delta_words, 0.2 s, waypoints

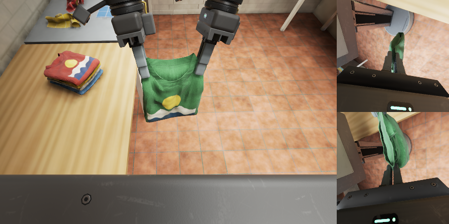R 74 279 280, -22 89 -41, -6 41 91, 5. L -56 280 271, 18 90 -39, -5 41 91, 8. Base. Head 0 60. Camera 621, 0 87 50, 100 0 0

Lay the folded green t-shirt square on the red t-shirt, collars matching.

R right 1 tipaway 0 close 1 L away 1 tipaway 0 close 1 B565500501 E499500
